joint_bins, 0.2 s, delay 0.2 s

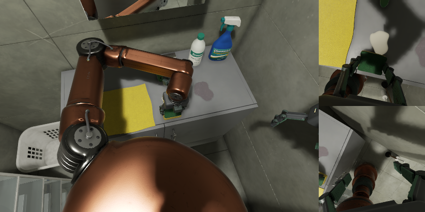R joints 88 83 -62 129 109 -93 68, 480 -270 235, 0 0 -100, 0 -100 0, 138. L joints 64 56 -61 122 -107 96 -60, 417 163 38, 8 8 -99, 69 -72 0, 78. Torso joints 361. Camera 96 32 820, 36 23 -91, 53 -84 0

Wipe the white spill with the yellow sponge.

128 128 128 128 128 128 128 255 128 128 128 128 128 128 128 143 128
